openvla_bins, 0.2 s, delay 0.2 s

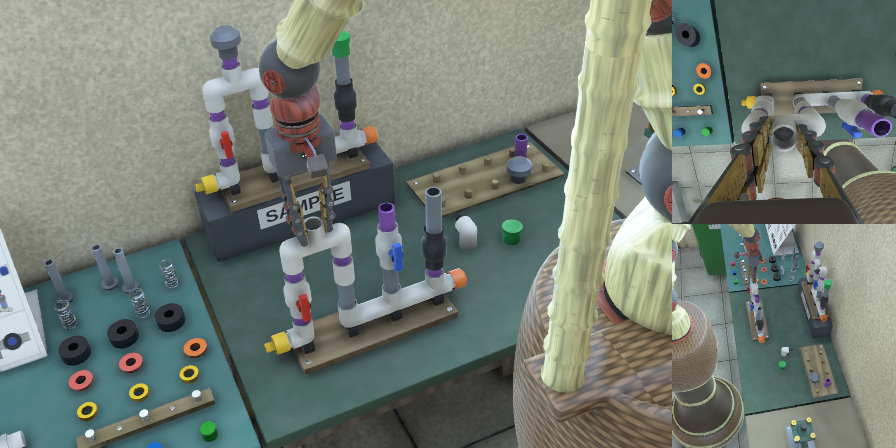R -36 0 1242, 9 76 65, 92 -31 23, 32. Base. Camera 1087, -9 -76 -65

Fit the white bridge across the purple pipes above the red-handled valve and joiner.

128 128 128 128 128 128 96 128 128 128
